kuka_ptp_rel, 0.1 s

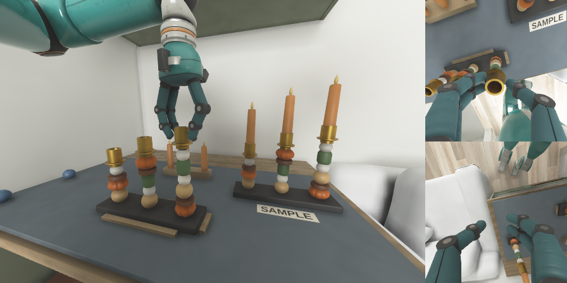R joints 127 57 -78 110 -63 91 150, 391 -70 294, 1 -1 -100, -36 93 -1, 34, tips 0 -26 146, 12 25 147, -12 25 147. L joints 63 98 -27 135 -71 95 -20, 320 306 212, 0 0 -100, 20 -98 0, 33, tips 0 26 146, 12 -24 146, -12 -25 147. Torso joints 448. Base. Head 46 11. Camera 170 67 245, 68 70 -19, 72 -70 0

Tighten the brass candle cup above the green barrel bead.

R: PTP_REL {A1 0.06, A2 -0.02, A3 0.01, A4 -0.08, A5 0.01, A6 0.05, A7 -0.04}
R: GRIP(33.9)
L: PTP_REL {A1 0.33, A2 0.20, A3 -0.43, A4 -0.10, A5 0.08, A6 -0.20, A7 11.06}
L: GRIP(32.5)
